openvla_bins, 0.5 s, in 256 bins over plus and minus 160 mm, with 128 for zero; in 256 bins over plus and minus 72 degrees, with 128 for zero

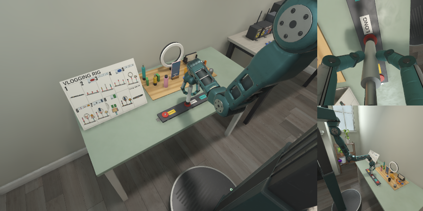R 186 -83 1019, 0 66 75, -21 74 -64, 23, tips 0 -20 153, 18 10 153, -17 10 152. Base. Camera 846, 0 -65 -76

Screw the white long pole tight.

129 128 128 129 144 146 8 128 145 121 108 117 116 147 117 117 128 128 128
